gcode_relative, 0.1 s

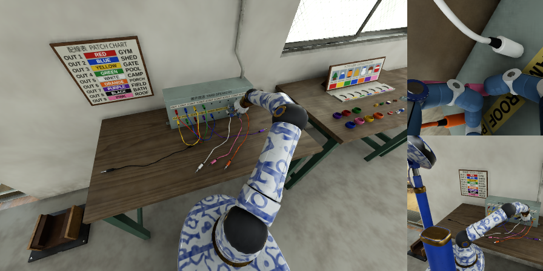R 699 -301 62, 56 -3 -83, 83 -1 56, 9, tips 0 -1 123, 16 9 134, -17 8 135. Base. Camera 13 129 705, 63 -19 -75, -29 -96 0

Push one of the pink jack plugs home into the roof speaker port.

G91 G1 X-3.0 Y-0.1 Z10.0 A0.0 B0.0 C0.0 S32.4
M100 (thumb) 0.0 -8.5 1.4
M100 (index) -5.2 -6.2 -3.2
M100 (middle) 3.6 -5.9 -2.0
